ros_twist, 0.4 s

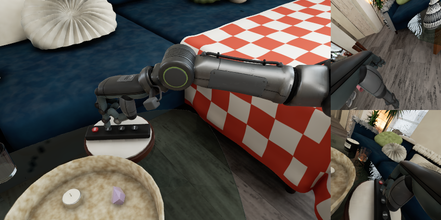R 771 -487 70, 34 4 -94, 93 -16 33, 0, tips 26 52 96, 21 56 148, 7 52 88, -12 48 79, -26 46 71. L 567 451 217, 0 0 -100, -100 0 0, 114, tips 18 13 147, 25 -124 148, 5 -125 149, -15 -125 145, -33 -123 122. Camera 529 -50 486, 16 -76 -63, -98 -17 -5

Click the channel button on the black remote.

right_twist: {linear: {x: 0.000, y: 0.000, z: -0.024}, angular: {x: 0.00, y: 0.00, z: 0.00}}
right_gripper: {position: 0.000}
right_thumb: {thumb_x: 0.000, thumb_y: 0.000, thumb_z: 0.000}
right_index: {index_x: 0.000, index_y: 0.000, index_z: 0.000}
right_middle: {middle_x: 0.000, middle_y: 0.000, middle_z: 0.000}
right_ring: {ring_x: 0.000, ring_y: 0.000, ring_z: 0.000}
right_little: {little_x: 0.000, little_y: 0.000, little_z: 0.000}
left_twist: {linear: {x: 0.000, y: 0.000, z: 0.000}, angular: {x: 0.00, y: 0.00, z: 0.00}}
left_gripper: {position: 0.114}
left_thumb: {thumb_x: 0.000, thumb_y: 0.000, thumb_z: 0.000}
left_index: {index_x: 0.000, index_y: 0.000, index_z: 0.000}
left_middle: {middle_x: 0.000, middle_y: 0.000, middle_z: 0.000}
left_ring: {ring_x: 0.000, ring_y: 0.000, ring_z: 0.000}
left_little: {little_x: 0.000, little_y: 0.000, little_z: 0.000}
